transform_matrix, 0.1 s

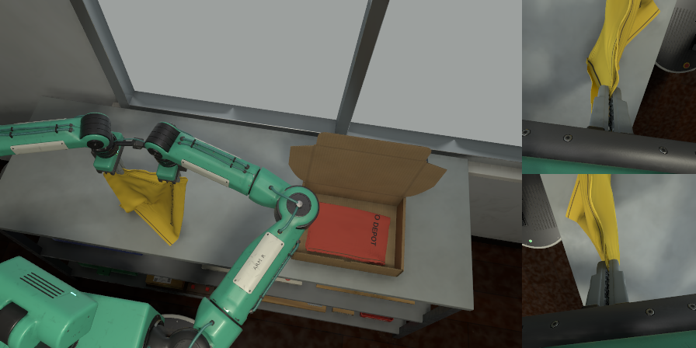R 544 -78 296, 1 1 -100, 100 0 1, 2. L 542 90 297, 0 -1 -100, -100 0 0, 3. Base. Camera 9 -415 1457, 45 7 -89, 16 -99 0
right matrix: -0.004 1.000 0.012 0.544 1.000 0.004 0.012 -0.078 0.012 0.012 -1.000 0.296; gripper: 0.002
left matrix: 0.003 -1.000 0.005 0.542 -1.000 -0.003 -0.011 0.090 0.011 -0.005 -1.000 0.297; gripper: 0.003
base: 0.000 0.000 0.000

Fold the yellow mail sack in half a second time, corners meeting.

right matrix: -0.004 1.000 0.013 0.544 1.000 0.004 0.011 -0.079 0.011 0.013 -1.000 0.296; gripper: 0.000
left matrix: 0.003 -1.000 0.004 0.542 -1.000 -0.003 -0.011 0.090 0.011 -0.004 -1.000 0.297; gripper: 0.000
